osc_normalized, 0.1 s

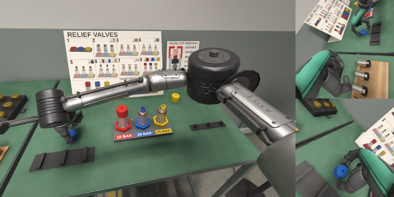R 511 80 34, 0 0 -100, 100 9 0, 54, tips 15 13 124, 24 81 125, 7 81 126, -10 40 66, -22 39 60. L 521 361 152, 0 0 -100, -51 86 0, 13, tips 17 -27 107, 17 -67 108, 6 -43 74, -10 -41 66, -22 -40 59. Base. Head -22 31. Camera 150 -33 433, 71 -32 -63, -37 -93 6

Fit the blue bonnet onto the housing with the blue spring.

[0.001, 0.000, -0.016, 0.000, 0.000, 0.000, -0.12, 0.000, 0.000, 0.000, 0.000, 0.000, 0.000, 0.000, 0.000, 0.000, 0.000, 0.000, 0.000, 0.000, 0.000, 0.000, 0.000, 0.000, 0.000, 0.000, 0.000, 0.000, 0.73, 0.000, 0.000, 0.000, 0.000, 0.000, 0.000, 0.000, 0.000, 0.000, 0.000, 0.000, 0.000, 0.000, 0.000, 0.000, 0.000, 0.000, 0.000, 0.000, 0.000]
